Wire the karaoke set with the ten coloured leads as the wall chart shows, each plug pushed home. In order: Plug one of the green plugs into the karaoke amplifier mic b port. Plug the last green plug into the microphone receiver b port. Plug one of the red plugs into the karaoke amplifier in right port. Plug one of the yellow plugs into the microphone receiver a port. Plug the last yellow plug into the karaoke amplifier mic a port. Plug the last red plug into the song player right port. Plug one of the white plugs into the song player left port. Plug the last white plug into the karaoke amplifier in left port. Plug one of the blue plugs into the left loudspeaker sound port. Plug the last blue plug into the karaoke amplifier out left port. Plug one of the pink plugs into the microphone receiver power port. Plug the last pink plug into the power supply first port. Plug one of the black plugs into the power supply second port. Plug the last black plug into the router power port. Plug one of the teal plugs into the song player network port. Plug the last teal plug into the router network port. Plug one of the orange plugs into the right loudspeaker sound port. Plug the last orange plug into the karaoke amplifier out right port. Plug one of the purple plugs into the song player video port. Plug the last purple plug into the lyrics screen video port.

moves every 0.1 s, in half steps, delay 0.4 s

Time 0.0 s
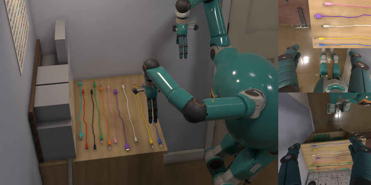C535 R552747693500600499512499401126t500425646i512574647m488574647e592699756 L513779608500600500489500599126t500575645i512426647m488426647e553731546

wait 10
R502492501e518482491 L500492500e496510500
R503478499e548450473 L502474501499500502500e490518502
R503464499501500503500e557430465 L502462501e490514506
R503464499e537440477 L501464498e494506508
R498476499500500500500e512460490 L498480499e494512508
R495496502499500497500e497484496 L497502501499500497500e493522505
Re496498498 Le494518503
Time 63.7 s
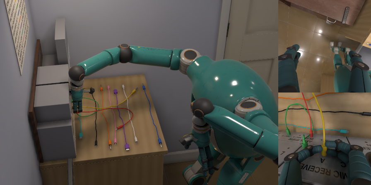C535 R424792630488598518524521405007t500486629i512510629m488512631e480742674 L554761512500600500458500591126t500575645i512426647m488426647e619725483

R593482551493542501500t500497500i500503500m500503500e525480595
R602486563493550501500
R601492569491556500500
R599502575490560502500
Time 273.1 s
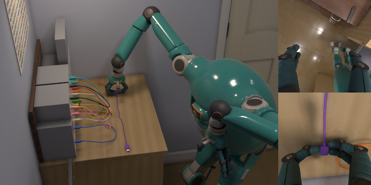C535 R466825705492599515402495480016t500482629i512515630m488516631e514713723 L568761510500600500446500584126t500575645i512426647m488426647e636725489

Ri500496501
Ri500496501
Rt500510496i500495497m500493496
Rt500519490i500488492m500485492
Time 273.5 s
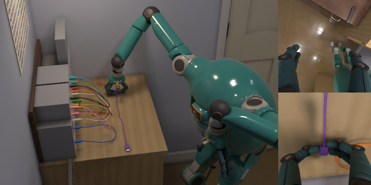C535 R466825705492599514402494481016t500480629i512511630m488517631e514713723 L568761510500600500446500584126t500575645i512426647m488426647e636725489

Rt500525484i500483488m500480489
R500500500
R499486502i500482489
R497468501500496500500t500523483m500480489
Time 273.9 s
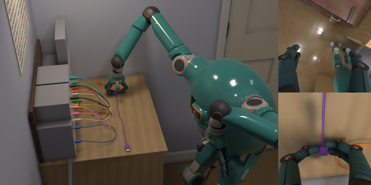C535 R466825705492599514402495481014t500481628i512508630m488516630e514713723 L568761510500600500446500584126t500575645i512426647m488426647e636725489

R494448499500482500500t500521485i500483490m500482490
R488436498500468500500t500519488i500486492m500484492
R476432499500456500500
R464434499500450500500i500486492
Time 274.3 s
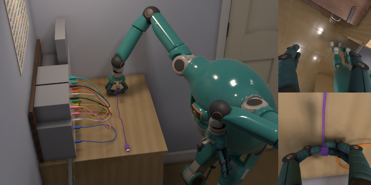C535 R466825705492599515402495481010t500484629i512507629m488515630e515713722 L568761510500600500446500584126t500575645i512426647m488426647e636725489

R456442497500446500500
R451448494500444500500
R449454493500444500500
R446460494500444500500
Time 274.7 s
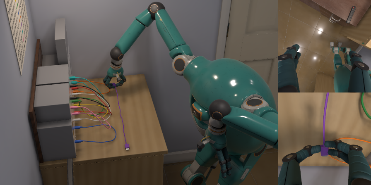C535 R463812705489599512409495460010t500484629i512508629m488515630e521707722 L568761510500600500446500584126t500575645i512426647m488426647e636725489

R446468492500446500500
R442472490502446501500
R439478488502444501500
R437484487500446500500
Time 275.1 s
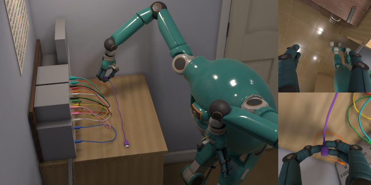C535 R453800704485599506432494427010t500484630i512508630m488515630e523708724 L568761510500600500446500584126t500575645i512426647m488426647e636725489

R433488485500446500500
R431494484500448500500
R436500484500454500500
R441504487502460501500
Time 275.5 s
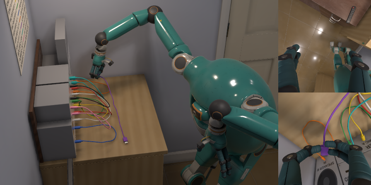C535 R440794701484599499467494406010t500484630i512508630m488515630e517715725 L568761510500600500446500584126t500575645i512426647m488426647e636725489

R455506492502470501500
R467506494500480500500
R482504495500490500500
hold
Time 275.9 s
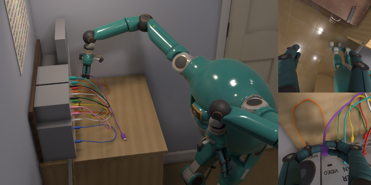C535 R426792697486599492505492400010t500484630i512508630m488515630e505726723 L568761510500600500446500584126t500575645i512426647m488426647e636725489

R500500500502500501500
hold
hold
hold
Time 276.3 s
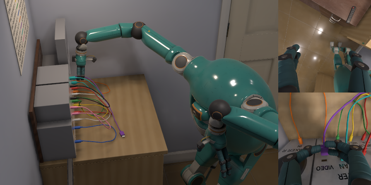C535 R418793696488599490522492403010t500484630i512508630m488515630e498733719 L568761510500600500446500584126t500575645i512426647m488426647e636725489

hold
hold
R497500501
R493498501503502504500
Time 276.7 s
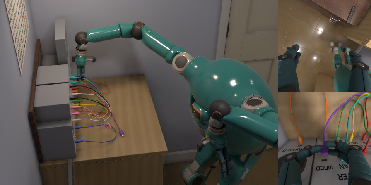C535 R418793696488599490522493403010t500484630i512508630m488515630e498733719 L568761510500600500446500584126t500575645i512426647m488426647e636725489

R491496500503504506500
R493496501503504506500
R494498499503504504500
R492500498
R489500499
R489500499
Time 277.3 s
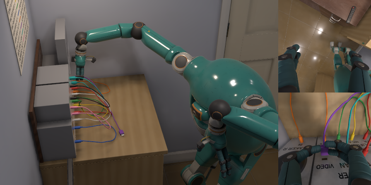C535 R417793696485599492520495402010t500484630i512508630m488515630e498733719 L568761510500600500446500584126t500575645i512426647m488426647e636725489

R491500500
R490500497t500520487i500484491m500483491
R486500497t500522485i500483490m500481490
R483500498t500524482i500481487m500479488
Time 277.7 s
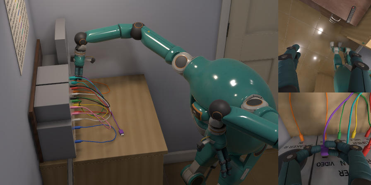C535 R415792696484598493519497402010t500484630i512508630m488515630e497734718 L568761510500600500446500584126t500575645i512426647m488426647e636725489

R481500497t500525481i500480487m500478487
R480502496
R477502497
R477504497
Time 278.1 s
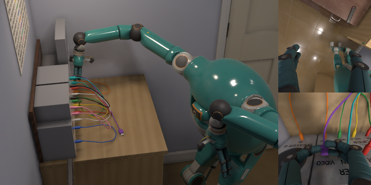C535 R414792696484599494519497402010t500484630i512508630m488515630e495736717 L568761510500600500447500584126t500575645i512426647m488426647e636725489

hold
hold
R480504496
hold
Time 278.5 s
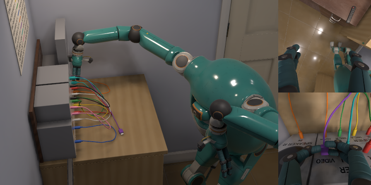C535 R412792695484599494519497402010t500484630i512508630m488515630e494737716 L568761510500600500447500584126t500575645i512426647m488426647e636725489

hold
R483504498t500522484i500483489m500481489
R488504498t500511493i500495496m500491495
R490504497t500499498i500508500m500502499
Rt500495500i500512501m500505500
